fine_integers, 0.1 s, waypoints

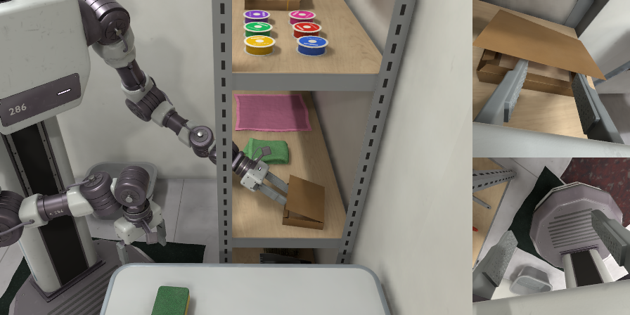R 309 69 29, 0 0 -100, 0 -100 0, 104. L 461 479 45, 85 30 -44, 41 -89 19, 60. Camera 963 -310 872, -53 60 -60, 74 67 1
30890,6938,2906,31397,-8,-29,10400,46112,47915,4504,-25089,-7092,-16269,5983

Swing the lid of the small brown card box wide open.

30844,6892,2941,31406,-8,-13,10400,46147,47857,4563,-25107,-7049,-16214,5985
